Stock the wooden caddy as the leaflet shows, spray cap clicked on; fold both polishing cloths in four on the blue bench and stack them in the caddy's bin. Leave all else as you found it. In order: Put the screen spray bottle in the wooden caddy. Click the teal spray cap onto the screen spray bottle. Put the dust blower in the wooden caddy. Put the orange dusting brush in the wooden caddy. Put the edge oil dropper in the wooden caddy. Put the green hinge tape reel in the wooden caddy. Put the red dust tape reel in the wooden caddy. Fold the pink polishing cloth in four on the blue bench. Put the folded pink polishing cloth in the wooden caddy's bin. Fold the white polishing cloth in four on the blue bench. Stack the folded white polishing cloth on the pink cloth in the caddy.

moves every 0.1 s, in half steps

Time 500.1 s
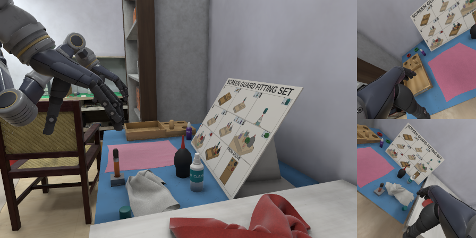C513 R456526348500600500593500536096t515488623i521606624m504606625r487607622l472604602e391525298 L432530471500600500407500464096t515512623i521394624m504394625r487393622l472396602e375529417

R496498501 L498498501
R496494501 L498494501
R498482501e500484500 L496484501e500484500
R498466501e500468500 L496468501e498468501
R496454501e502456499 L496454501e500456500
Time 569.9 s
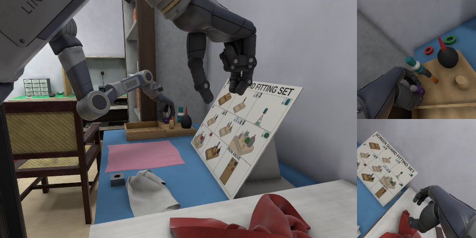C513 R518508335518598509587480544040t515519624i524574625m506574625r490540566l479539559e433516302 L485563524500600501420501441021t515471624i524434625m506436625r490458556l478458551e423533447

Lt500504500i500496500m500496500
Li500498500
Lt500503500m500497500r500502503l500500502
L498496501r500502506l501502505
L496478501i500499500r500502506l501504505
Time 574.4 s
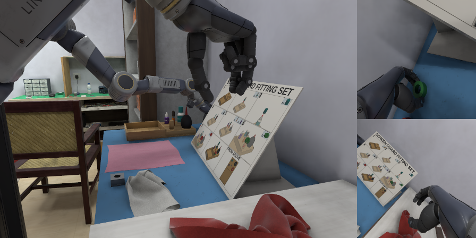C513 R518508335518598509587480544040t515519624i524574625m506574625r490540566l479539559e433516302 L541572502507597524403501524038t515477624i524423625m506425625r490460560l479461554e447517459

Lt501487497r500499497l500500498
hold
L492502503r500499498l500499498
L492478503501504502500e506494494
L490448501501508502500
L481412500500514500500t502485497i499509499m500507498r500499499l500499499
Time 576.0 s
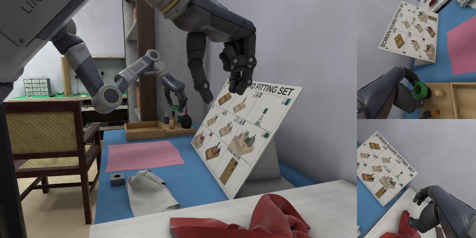C513 R518508335518598509587480544040t515519624i524574625m506574625r490540566l479539559e433516302 L495544498517597519424501565038t516478624i524424626m507426625r490457556l478458550e431530455

L472556497499512503500t501487498m500505499
L487532500498506501500t501489498i499507499m500504499
L496510501t501490498i499506499
hold
hold
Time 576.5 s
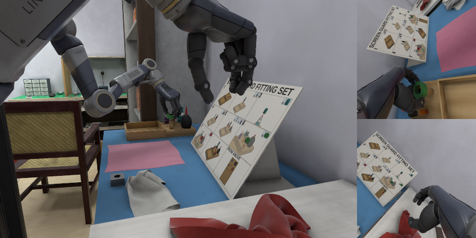C513 R518508335518598509587480544040t515519624i524574625m506574625r490540566l479539559e433516302 L492552498517597517428501569039t516479624i524424625m507426625r490457556l478458550e426532455

hold
L496500501
L498506501
L498510501
L498510501
L498508501
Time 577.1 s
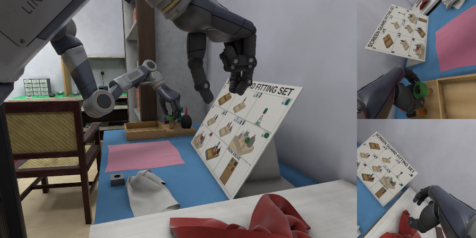C513 R518508335518598509587480544040t515519624i524574625m506574625r490540566l479539559e433516302 L492553498517597517428501569039t516479624i524424625m507426625r490457556l478458550e425533455

L498510501
L498510501
L498510501
L496510501
L496510501
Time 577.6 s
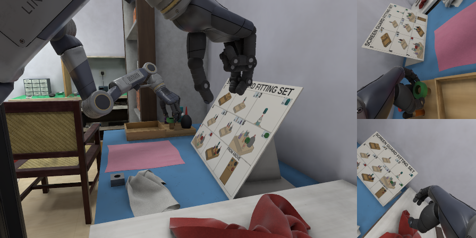C513 R518508335518598509587480544040t515519624i524574625m506574625r490540566l479539559e433516302 L492556498517597517428501569039t516479624i524424625m507426625r490457556l478458550e424533454

L499508503
L498508501
L498510501
L498510501
L498510501
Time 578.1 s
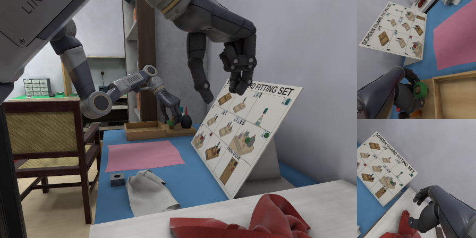C513 R518508335518598509587480544040t515519624i524574625m506574625r490540566l479539559e433516302 L492559498517597517428501569039t516479624i524424625m507426625r490457556l478458550e423534454

L498510501
L498510501
L496508501
L496508501
L498510501
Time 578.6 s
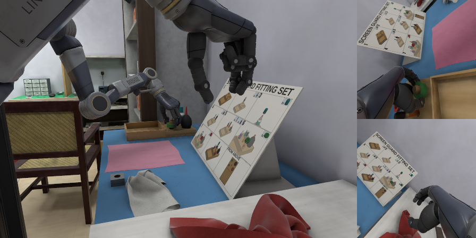C513 R518508335518598509587480544040t515519624i524574625m506574625r490540566l479539559e433516302 L492562498517597517428501569039t516479624i524424625m507426625r490457556l478458550e421534454

L500510500
L498510501
L498510501
L498508501
L498506501
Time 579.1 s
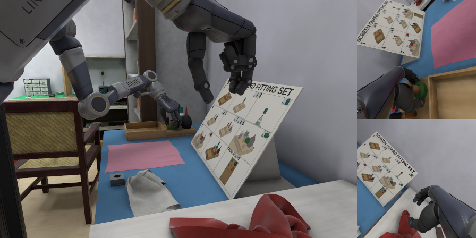C513 R518508335518598509587480544040t515519624i524574625m506574625r490540566l479539559e433516302 L492565498517597517428501569039t516479624i524425625m507426625r490457556l478458550e421535454

Lt502487498i499507499m500505498
Lt502485497m500506498
Lt502483497i499508499
hold
L498500501500500500500
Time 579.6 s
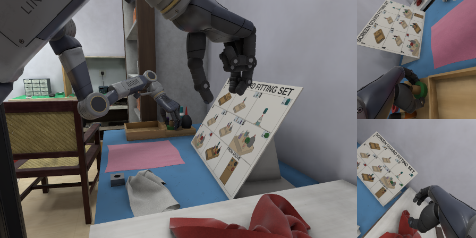C513 R518508335518598509587480544040t515519624i524574625m506574625r490540566l479539559e433516302 L492565498518597516428501569038t516479624i523425625m507427625r490457556l478458550e420535454

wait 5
L498500501
hold
Lt500489498i499506499m500504499
Lt500497500i500502500m500501500
Lt500501500i500499500m500499500
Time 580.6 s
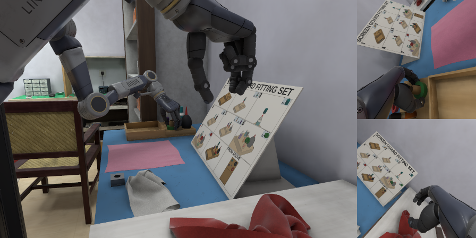C513 R518508335518598509587480544040t515519624i524574625m506574625r490540566l479539559e433516302 L492565498518597516428501569039t516479624i523424625m507426625r490457556l478458550e420535454

Lt500502500i500497500m500498500
Lt500503500i500496500m500496500
Lt500505500i500495500m500495500
Lt500506500i500494500r500500503l500501501
Lt499504500r500502506l501502505
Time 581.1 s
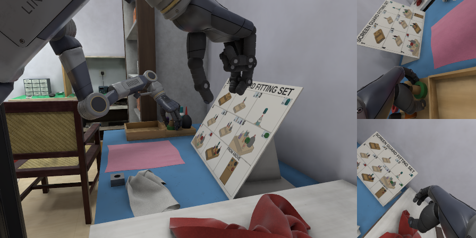C513 R518508335518598509587480544040t515519624i524574625m506574625r490540566l479539559e433516302 L492565498518597517428501569052t516486625i523418625m507420625r490457557l478459551e420535454

Li500496500r501504505l501501504
Lr500502505l501501506
L498494501t500503500i501495500m500497500r500499503
L496476501503496501500i500499500r500499503l500501504
L494450502503492501500i500502500r500500502l500500502
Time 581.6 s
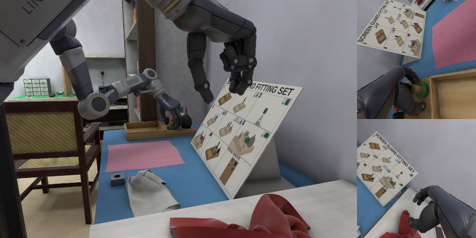C513 R518508335518598509587480544040t515519624i524574625m506574625r490540566l479539559e433516302 L492561498517597518426500567058t515489625i524414625m507418625r490459564l479461559e421535454

L489422504500482500500
L489406510500472500500r500501501
L511410528500470500500
L541428547500468500500
L568460559500466500500e575456515
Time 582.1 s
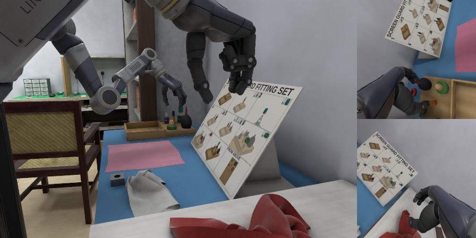C513 R518508335518598509587480544040t515519624i524574625m506574625r490540566l479539559e433516302 L497540506511597522411500545058t515489625i523417625m507417625r490460566l478461559e431530456

L586490562500466500500e566456514
L592510560500466500500e552460516
L593524555502466499500e542462518
L589538552502464499500e535466518
L583552546502464499500e529470518
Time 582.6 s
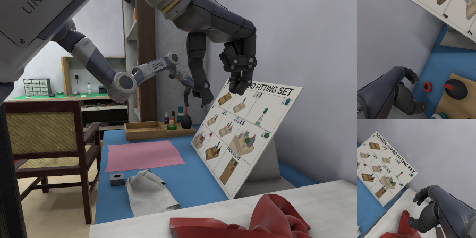C513 R518508335518598509587480544040t515519624i524574625m506574625r490540566l479539559e433516302 L522546521502597523401499513058t515489625i523417625m507417625r490460566l478461559e446518461

L572568539501464497500e520478516
L556576530503468497500e513484515
L531570517503474497500
L512552504501482497500
L500530500
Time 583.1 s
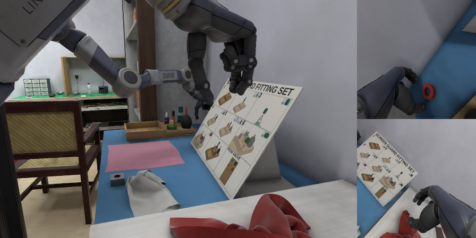C513 R518508335518598509587480544040t515519624i524574625m506574625r490540566l479539559e433516302 L532562526497597524401499489058t515489625i523417625m507417625r490460566l478461559e449514464

hold
hold
hold
L498522501
L498542501
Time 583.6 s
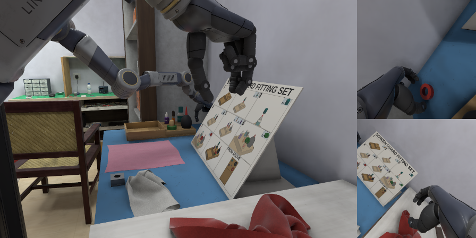C513 R518508335518598509587480544040t515519624i524574625m506574625r490540566l479539559e433516302 L532566526497597524401500489058t515489625i523417625m507417625r490460566l478461559e449515464

L496550499
L497542499
L497526499
hold
hold
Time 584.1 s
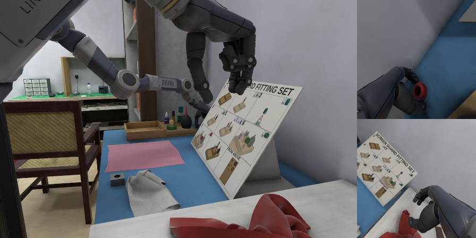C513 R517508335518598509587480544040t515519624i524574625m506574625r490540566l479539559e433516302 L533572526498597525401501489057t515489625i523417625m507417625r490460566l478461559e448516466

Lt500496499i501504500m500504500
Lt500488499i501511500m500511500
Lt500499500i500501500m500501500
Lt500494500i500506500m500502500r500500499
Lt501489499i499510499m499504499r500500497l501500497
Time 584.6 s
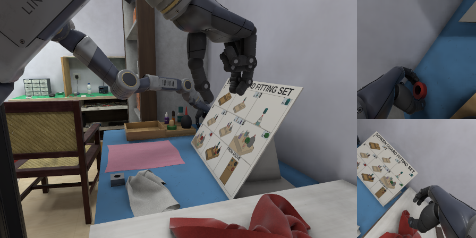C513 R518508335518598509587480544040t515519624i524574625m506574625r490540566l479539559e433516302 L533572526498597525401501489047t515482624i523419625m507422625r490460565l479461559e448516466

Lt501483497i500512499m499509498
Lt501486497i500512498r500500497
Lt500487497i500512499m500510498r500500497l501500498
Ll500500498
Lr500500497l500500498
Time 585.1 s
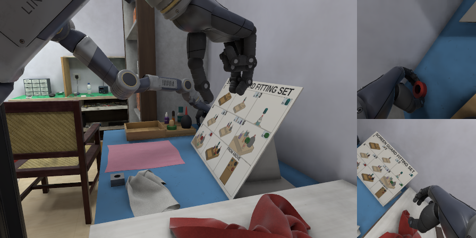C513 R518508335518598509587480544040t515519624i524574625m506574625r490540566l479539559e433516302 L533572526499597525401501489039t516477624i524423625m506425625r490460561l479461555e448516466

Lr500500497l500500498
Ll500499498
hold
L492502501r500499498l500499498
L491478499
L491446499501502502500
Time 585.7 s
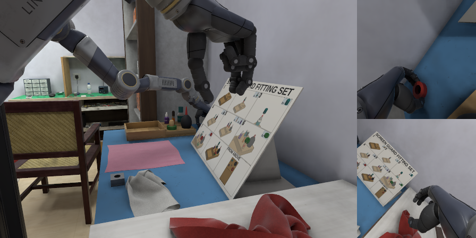C513 R518508335518598509587480544040t515519624i524574625m506574625r490540566l479539559e433516302 L532571526498597524401500489039t516479624i524425626m506426625r490459557l478459552e448516465

L489408491500512500500t500485497i499508499r499499499l500499499
L478388480500524500500t499490498i499505499m500505499e511490484
L461388467501528502500t500488498i499506499r500498499
L444398453499530503500t500486497i499507498m500506498
L425422441498530501500t501484497i499508499m500508498
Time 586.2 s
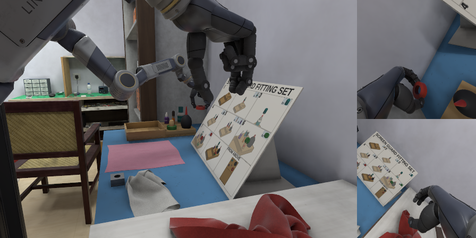C513 R518508335518598509587480544040t515519624i524574625m506574625r490540566l479539559e433516302 L525543519502597525400500510039t515479624i524425625m506426625r490458556l478458551e447517459

L410446433498530501500
L399476431499530503500r499499500
L397504433499530503500t501485497e440546472
L402538442496526501500e423550473
L415562455496518501500e411552479
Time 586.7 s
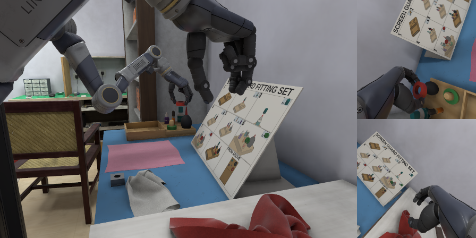C513 R518508335518598509587480544040t515519624i524574625m506574625r490540566l479539559e433516302 L499540501510597523407501536039t515479624i524425626m506426625r490457556l478458551e431529451

L445568474499510503500
L473558490
L491534497t501487498i499507499m500506498
Lt501490498i499506499m500505498
hold
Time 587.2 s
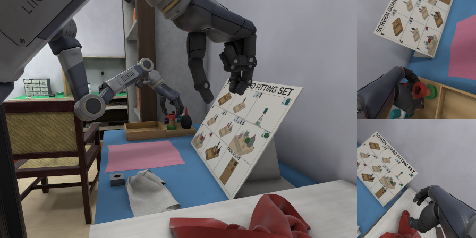C513 R518508335518598509587480544040t515519624i524574625m506574625r490540566l479539559e433516302 L492552497510597523408500540039t515479624i523425626m506426625r490457556l478458551e418535450

hold
Lm500505499
Lt501487498
Lt501486497i499507499m500506499
Lt502484497i499508499m500507499
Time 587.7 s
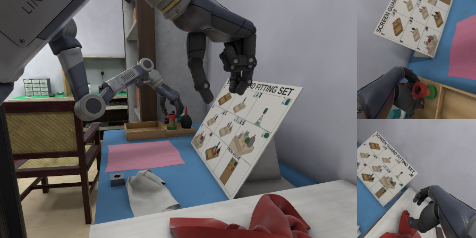C513 R518508335518598509587480544040t515519624i524574625m506574625r490540566l479539559e433516302 L492551497509597523408500540039t515479624i523425626m506426625r490457556l478458551e419535450

L496500501t501487498i499507499m500506499
L496504501t501490498i500506499m500505499
L496508501
L496510501
L494510502
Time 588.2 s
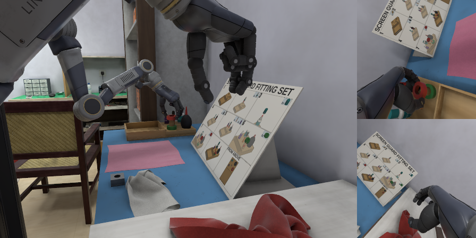C513 R518508335518598509587480544040t515519624i524574625m506574625r490540566l479539559e433516302 L492553497509597523408500540039t515479624i524425626m506426625r490457556l478458551e417536450

L496510501
L498510501
L498510501
L498508501
L498508501
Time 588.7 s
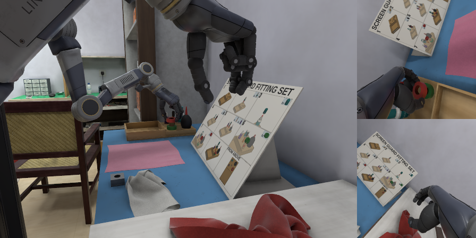C513 R518508335518598509587480544040t515519624i524574625m506574625r490540566l479539559e433516302 L492556497509597523408500540039t515479624i524425626m506426625r490457556l478458551e416536450

L498510501
L496510501
L496510501
L498510501
L498510501
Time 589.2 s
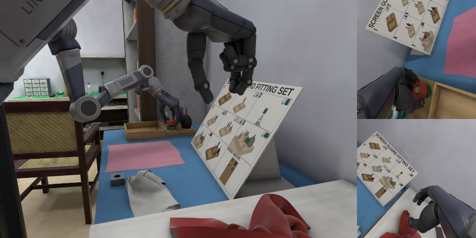C513 R518508335518598509587480544040t515519624i524574625m506574625r490540566l479539559e433516302 L491559497509597523408500540039t515479624i524425626m506426625r490457556l478458551e414537450

L498508501
L498508501
L498510501
L498510501
hold
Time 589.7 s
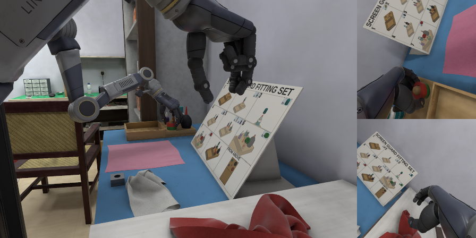C513 R518508335518598509587480544040t515519624i524574625m506574625r490540566l479539559e433516302 L492561497510597523408500540039t515480624i524425625m506426625r490457556l478458551e413537450

Lt501487498i499506499
Lt501485497i499507499m501506498
Lt501483497i499508499m501507498
L498500501500500500500
hold
hold
hold
L498500501
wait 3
Lt502484497i499507499
Lt501493499i499504500m500503500
Lt500501500i500499500m500499500
Lt500502500i500498500m500498500
Lt500502500i500497500m500497500
Lt500503500i500496500m500496500
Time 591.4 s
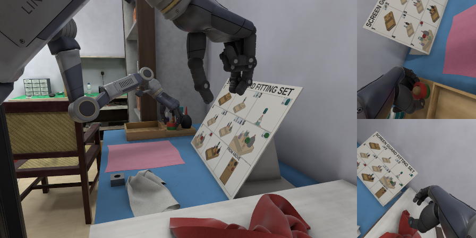C513 R518508335518598509587480544040t515519624i524574625m506574625r490540566l479539559e433516302 L492561497510597523408500540043t515482624i523423626m507424625r490457556l478458551e413537450

Lt500505500i500496500m500496500r500502502l500501502
Li500498500r500501503l500501503
Lr500502507l501502506
Lr500500505l500500504
Lr500501503l500500502
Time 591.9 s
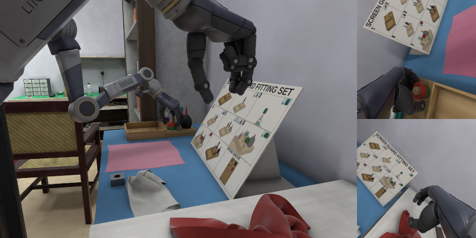C513 R518508335518598509587480544040t515519624i524574625m506574625r490540566l479539559e433516302 L492561497510597523408500540052t515487624i523420626m507420625r490459562l478460556e413537450

L497488499498498501500t500502500i500498500m499498500r500500502l500500502
L496472493498496501500r500500502
L497470467494490502500r500500502
L500478430491482503500m500499500r500500502l501500501
L500488405489476504500l501500501
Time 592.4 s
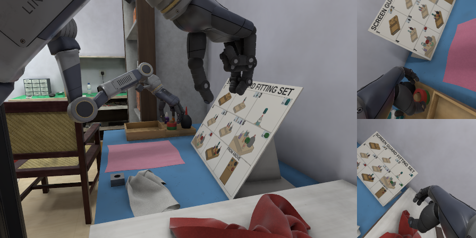C513 R518508335518598509587480544040t515519624i524574625m506574625r490540566l479539559e433516302 L492556489506598519405500532055t515488624i523418626m506418625r490459565l478460558e410538449

L499494397487474504500r500501501
L500498394484472503500l500501501
L501502396484472501500
L500504401485474501500
L499504403485474501500
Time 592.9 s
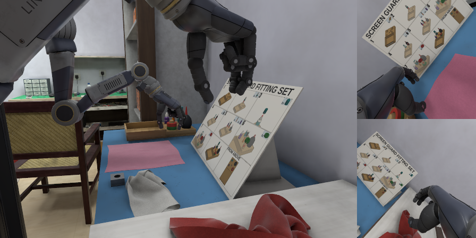C513 R518508335518598509587480544040t515519624i524574625m506574625r490540566l479539559e433516302 L492556460501600507400500507056t515488624i523418626m506418625r490460566l478461559e398540450

L500504418487478500500
L499502441490484501500
L497502467494490500500
L498500488
hold
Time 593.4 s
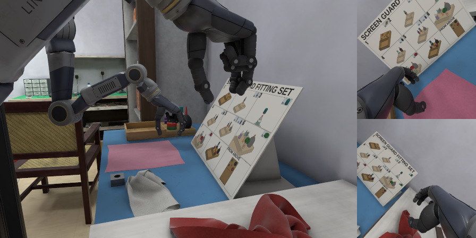C513 R518508335518598509587480544040t515519624i524574625m506574625r490540566l479539559e433516302 L492557445500600500400500494056t515489624i523418626m506418625r490460566l478461559e396540450

hold
hold
B497503500
B489512499
B479524499
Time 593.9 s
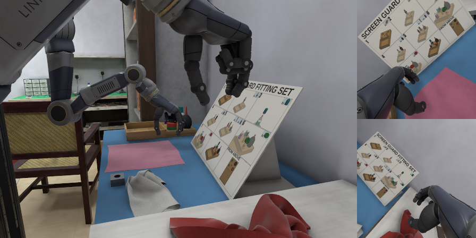C513 R515509337517598510588480544040t515519624i524574625m506574625r490540566l479539559e430516303 L489557447499600500400499495056t515488624i523418626m506418625r490460566l478461559e394540452

B470533498
B464539498
B463540498
B465538498
B471532498
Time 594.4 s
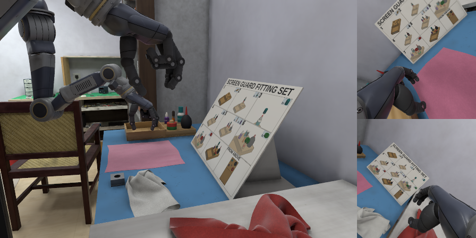C513 R488507352518598509588480544040t515519624i524574625m506574625r490540566l479539559e406516317 L463556462500600500400500495056t515489624i523418626m506418625r490460566l478461559e371540466

B480522498
B491510499
hold
hold
hold
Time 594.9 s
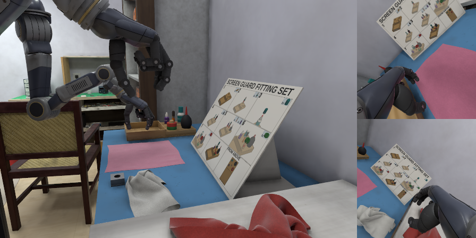C513 R485508353518598509588480543040t515519624i524574625m506574625r490540566l479539559e399516321 L460557464500600500400500496056t515489624i523418626m506418625r490460566l478461559e364540470

hold
hold
hold
hold
hold
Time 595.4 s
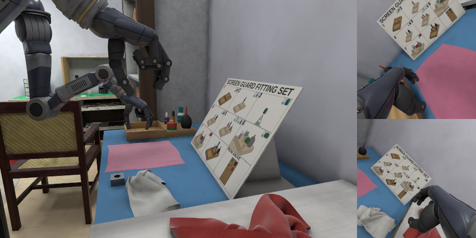C513 R484508354518598509588480543040t515519624i524574625m506574625r490540566l479539559e399516321 L460557464500600500400500495056t515489624i523418626m506418625r490460566l478461559e364540470

hold
R492502526498500501500t500498500i500502500m500502500
R486508553499500503500t500492500i500508500m500508500
R483518580497500505500m500508500
R480530597496500508500
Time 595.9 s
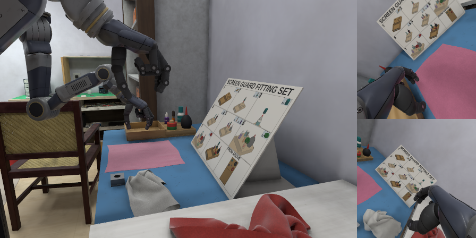C513 R482511367515599507588483544054t515512624i524581625m507581625r490540566l479539559e401517323 L460557464500600500400500495056t515489624i523418626m506418625r490460566l478461559e364540470

R479536606496500508500e526516521
R477542607497500505500e525514525
R478548603497500505500e526520533
R479552600496500508500
R479562596496498508500
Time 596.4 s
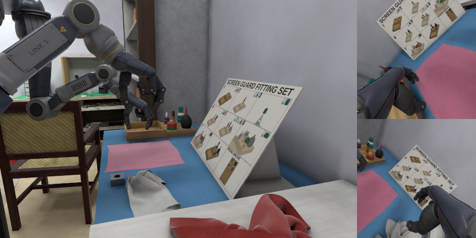C513 R476525395508600504589491544056t515511624i524582625m507582625r490540566l479539559e409523332 L460557464500600500400500495056t515489624i523418626m506418625r490460566l478461559e364540470

R481572589496498506500
R483582575497500505500
R486590564497500505500e479528537
R489596548496500508500e471522527
R492596532496500506500e467518522
